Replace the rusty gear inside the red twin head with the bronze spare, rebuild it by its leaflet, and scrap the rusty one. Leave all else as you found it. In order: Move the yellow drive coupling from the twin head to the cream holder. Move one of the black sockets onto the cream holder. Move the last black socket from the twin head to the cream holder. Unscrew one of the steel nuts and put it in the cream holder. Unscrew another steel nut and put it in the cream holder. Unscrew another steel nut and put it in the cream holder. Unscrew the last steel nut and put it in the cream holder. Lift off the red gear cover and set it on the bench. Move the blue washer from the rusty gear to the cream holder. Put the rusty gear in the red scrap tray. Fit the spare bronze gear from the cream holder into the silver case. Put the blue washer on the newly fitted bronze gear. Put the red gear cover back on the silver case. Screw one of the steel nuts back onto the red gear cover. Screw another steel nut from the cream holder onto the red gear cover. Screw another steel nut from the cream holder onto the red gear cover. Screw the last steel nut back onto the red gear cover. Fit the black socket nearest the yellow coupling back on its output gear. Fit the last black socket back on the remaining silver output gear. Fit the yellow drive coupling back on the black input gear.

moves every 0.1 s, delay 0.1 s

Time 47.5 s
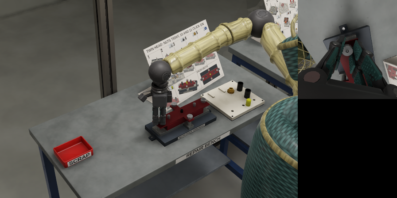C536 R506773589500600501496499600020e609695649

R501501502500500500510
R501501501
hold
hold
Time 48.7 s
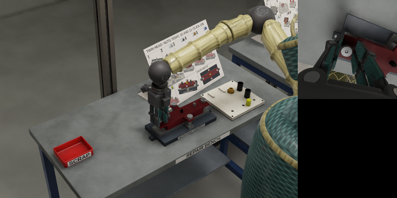C536 R506773589500600501583500556030e609690647

R500499499500552500500
R500500499500553500500e499487495
R500500499500552500500e498489495
R500500500500552500500e499488495
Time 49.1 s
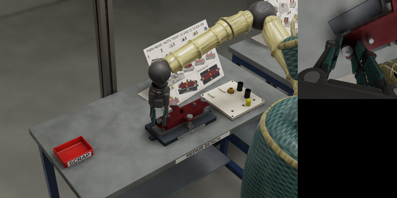C536 R506773589500600501598500481030e609684645

R499499500501553501500e499485494
R500499499501552501500
R500499499500552500500e498484492
R500500500500552500500
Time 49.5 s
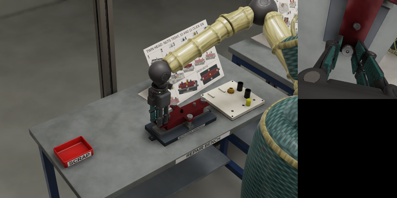C536 R506773589500600501555501417030e608678642

R500500500500553500500e497484491
R499499499500553501500
R500499499500552500500e497483490
R500499500500552500500e497483489
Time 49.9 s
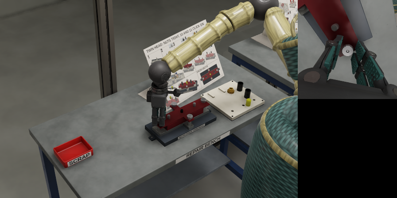C536 R506773589500600501478501402030e607670638

R500500500500552500500e497481488
R500500500500552500500e496479486
R500499499500553500500e495478484
R499499499501552500500e495478483
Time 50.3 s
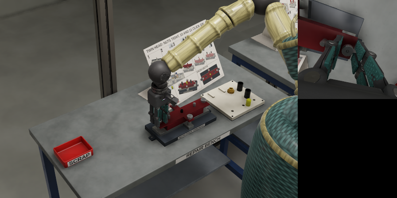C536 R506773589500600500415500447030e605662633

R500499499501534500500
R500499500500512500500
hold
R500500500500500500500
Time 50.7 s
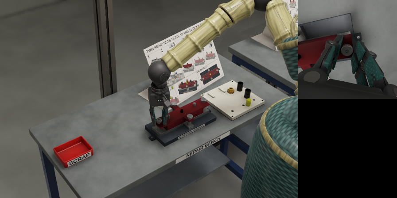C536 R506773589500600501401500485030e603656628

hold
R500500499500500500469
hold
hold
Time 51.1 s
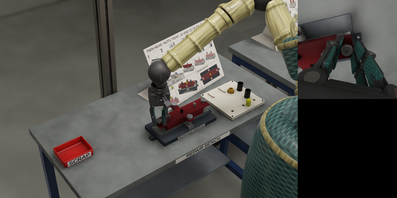C536 R506773589500600501401500486022e603656628

hold
hold
R499498500
R499496500500497501500
R499496500500479501500e505508508
